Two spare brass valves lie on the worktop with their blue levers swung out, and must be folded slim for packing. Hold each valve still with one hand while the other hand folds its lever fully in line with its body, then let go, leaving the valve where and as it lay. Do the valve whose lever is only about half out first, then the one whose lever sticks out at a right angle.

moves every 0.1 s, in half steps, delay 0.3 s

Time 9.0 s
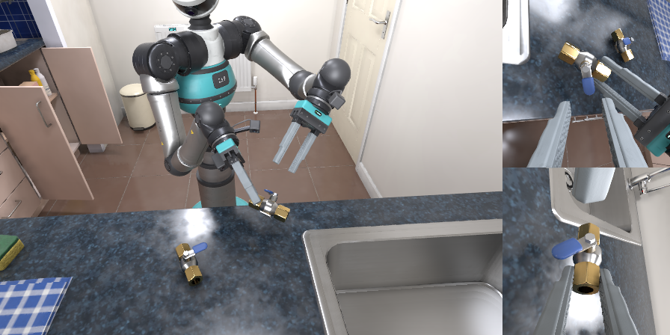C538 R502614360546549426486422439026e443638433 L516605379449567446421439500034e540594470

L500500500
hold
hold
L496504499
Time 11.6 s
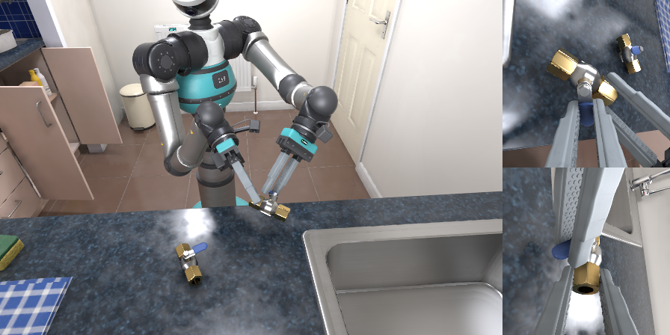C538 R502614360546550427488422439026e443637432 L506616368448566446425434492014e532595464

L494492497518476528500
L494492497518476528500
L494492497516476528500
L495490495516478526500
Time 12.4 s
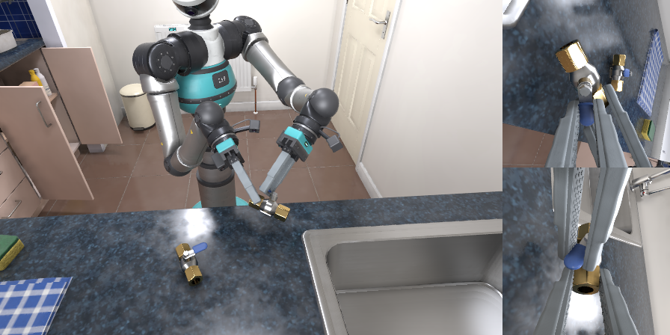C538 R502614360546550426487421439026e443637432 L504613367442560444459420457014e531596464

L497492492516476526500
L497492492516476526500
L499490492516478526500
L499490494513482522500
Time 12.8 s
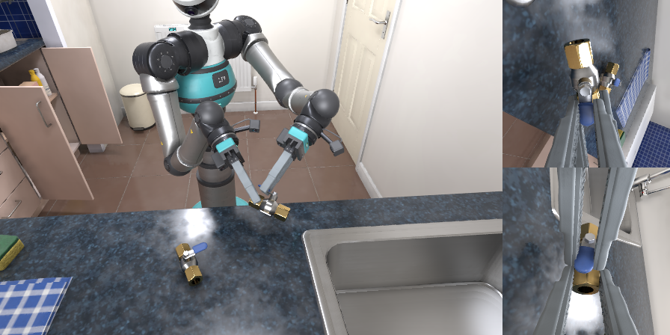C538 R502614360546549426487421439026e443637432 L504612366441556442482421442014e529598464

L499490494508486517500
hold
L497492494501496504511
hold
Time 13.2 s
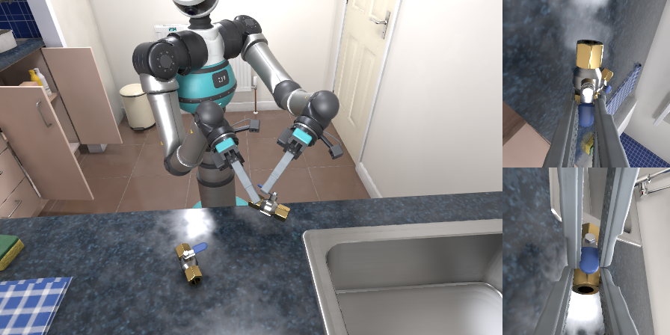C538 R502613360546549426487422439026e443637432 L504611365440553440504427432017e528599465

hold
hold
hold
hold
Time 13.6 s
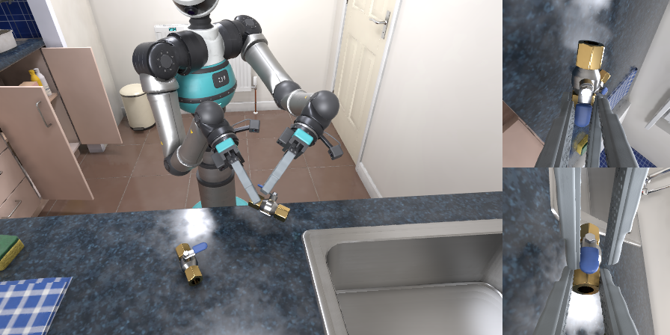C538 R502614360546549426487422439026e443637433 L504611365441552439509429431025e528599465

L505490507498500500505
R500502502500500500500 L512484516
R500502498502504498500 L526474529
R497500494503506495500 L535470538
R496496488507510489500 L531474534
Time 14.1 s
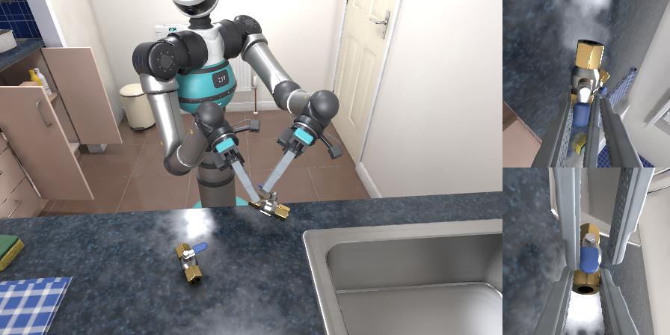C538 R502614360546549426486421440026e443637433 L504610365441552438510429431030e528600465

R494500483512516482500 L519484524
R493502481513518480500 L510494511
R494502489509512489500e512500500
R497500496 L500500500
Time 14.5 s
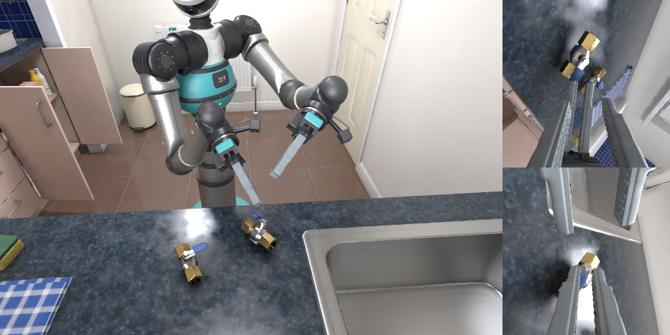C538 R502614359545549425481424438008e445637433 L510604372441551438510428431034e533601469

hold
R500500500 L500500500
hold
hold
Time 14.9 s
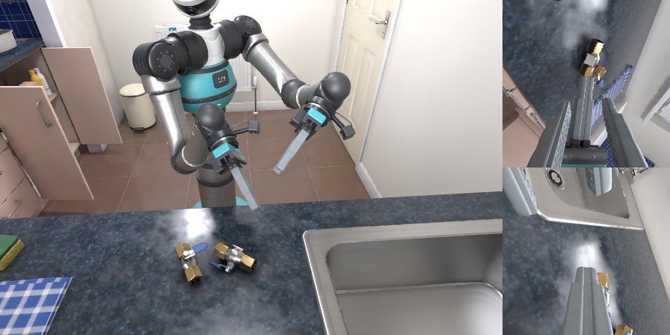C538 R500614356543550425469430436000e448637434 L512603373441551438510428431034e534601470

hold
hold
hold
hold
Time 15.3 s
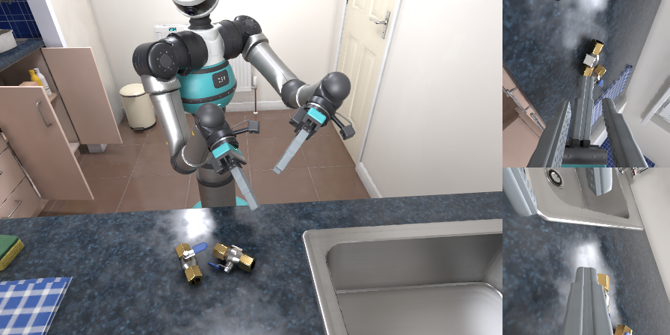C538 R500614356543550425469430436000e448637434 L512603373441551438510428431034e534601470

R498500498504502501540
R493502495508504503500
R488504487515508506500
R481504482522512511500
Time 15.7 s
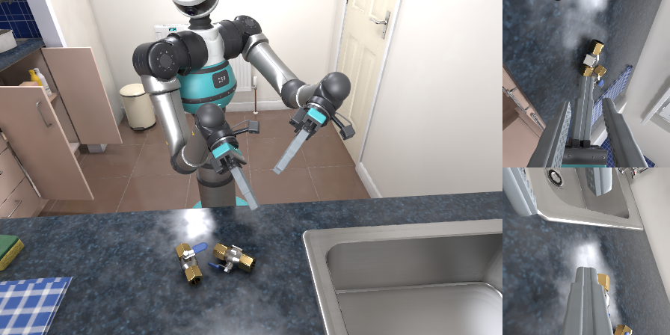C538 R500614356542550425469430436000e448637434 L512603373441551438510428431034e534601470

R477504481528516512500
R477504481530518514500
R475504479530518514500
R475502477530518512500e540458456
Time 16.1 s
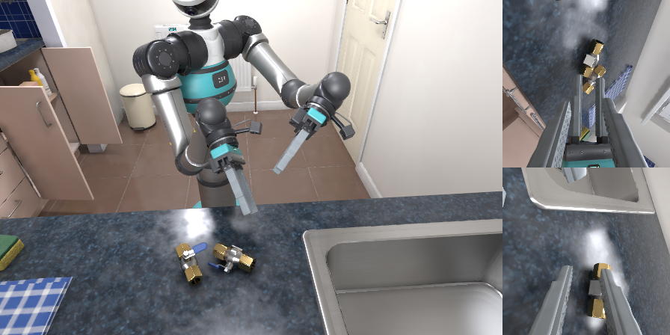C538 R497615353534562429467437429034e453634429 L512603373441551438510428431034e534601470

R475502479526516513500e584452495
R480502485526514513500e607444518
R482504488526514513500e594434509
R477502483528516514500e570430492
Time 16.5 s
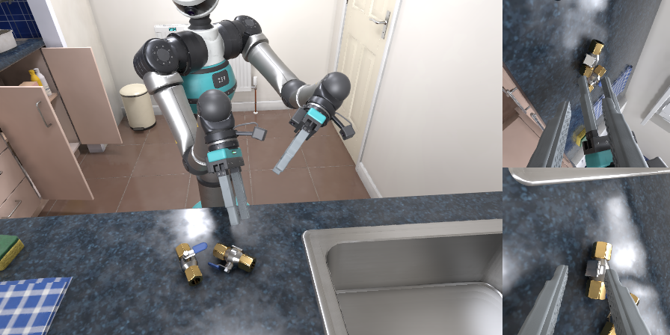C538 R491615348519579442462451422040e462625418 L511603373441551438510428431034e534601470

R475502483528516514500e550430483
R478500485526516513500e533436477
R482500488520514511500e521452479
R489500491513508508500e512468484
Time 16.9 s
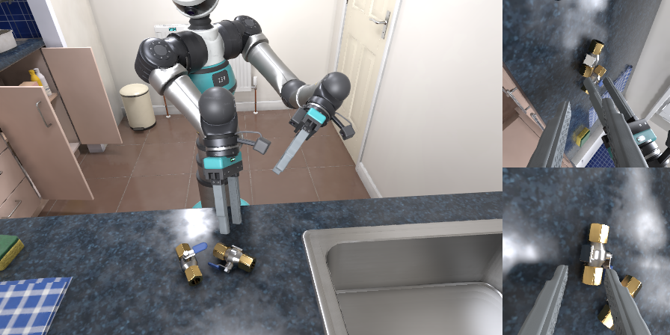C538 R488616346507590456458463417040e481612419 L511603373441551438510428431034e534601470

R493500495506504503500e505482491
hold
hold
hold
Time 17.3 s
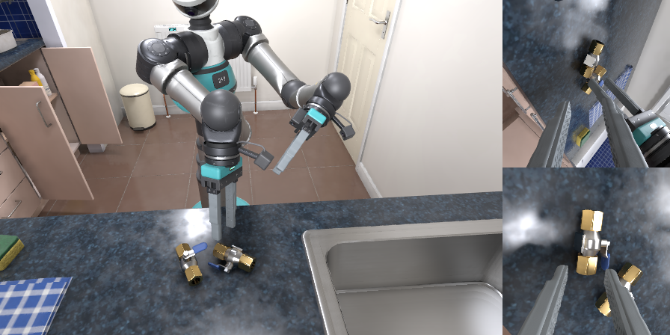C538 R484616343496596472453473416040e486601415 L512603373441551438510428431034e534601470

hold
R502512498502500502500
R501526494505502503500e505498503
R500542488505502505500e507498507
R500550486505502505500
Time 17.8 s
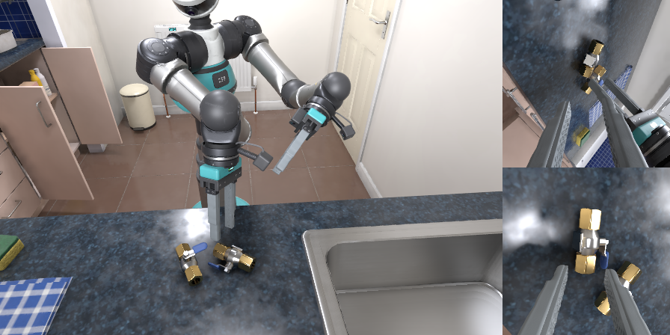C538 R484616343496596472452474416040e486600414 L512603373441551438510428431034e534601470

R498544488
R497532490
R497516496500500500500
R500504500
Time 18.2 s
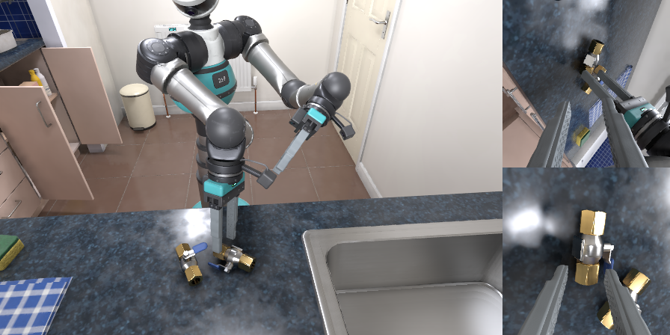C538 R484623341493597475452475416040e487600415 L512603373441551438510428431034e534601470

hold
R500498500500500500460
hold
hold
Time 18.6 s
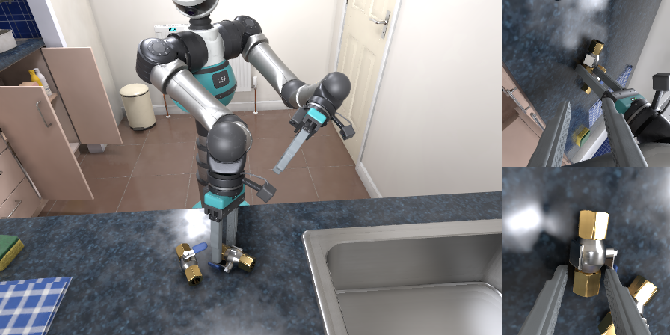C538 R483629340492597476452475416040e486602415 L512603373441551438510428431034e534601470

hold
hold
hold
hold
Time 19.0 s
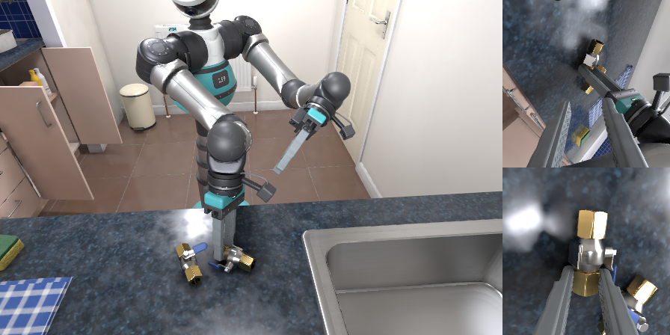C538 R483629340492597476452475416026e486602415 L512603373441551438510428431034e534601470

hold
R505490503 L502500500502498502514
R511478509500498500500 L504502499503496504500
R522464515494492501500 L506502501505494503500
R529456518488484502500 L508502501505492503500
R531464518484478502500 L512502500507488505500
R530476512482472502500 L514506500509486509500
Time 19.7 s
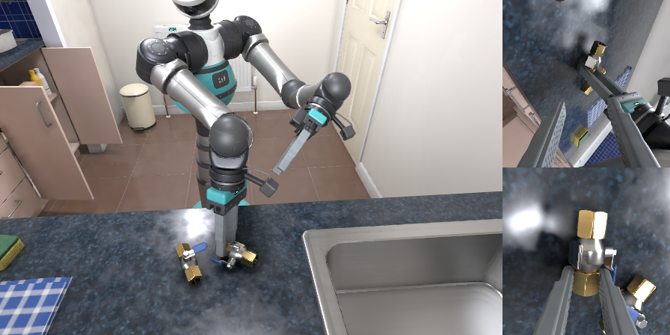C538 R485626341492597476453475415026e487601415 L512603373441551438512429430048e534601470

R527486508480470501500 L514506502512484511500
R525490507480470501500 L516504502514482510500
R525494507480470503500 L516504500513482508500
R525496505480470503500 L516506500511482509500
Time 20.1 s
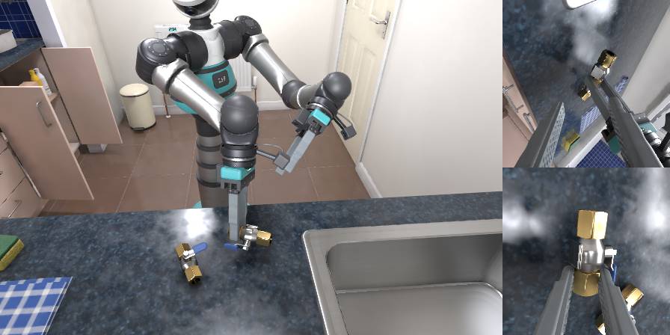C538 R492619344496593463470464412026e490602421 L515604373444552436522435428048e535602471

R523496505480472501500e485536522 L516506502512482511500
R523494507480470501500e474542516 L516506502512482511500
R523496507480470503500e474538516 L518506500512482511500
R525496507480470501500e474536516 L518506500512482511500
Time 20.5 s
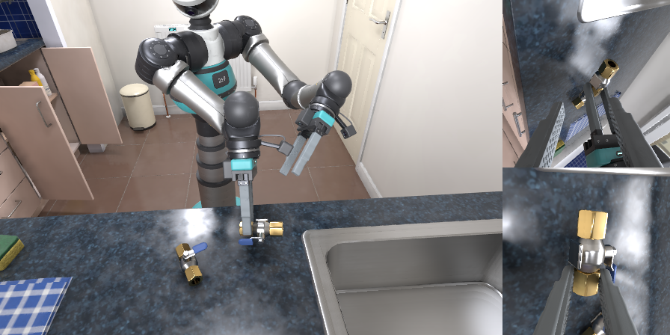C538 R497618345505586450490450414026e490608428 L518606373449555434537444426048e536602472

R525496507480470501500e469538510 L516506502514484510500
R525496507480470503500e469534508 L516506502514484510500
R525494507480470501500e465534507 L516504502511482509500
R525494509480472501500e460534501 L516504502511482509500
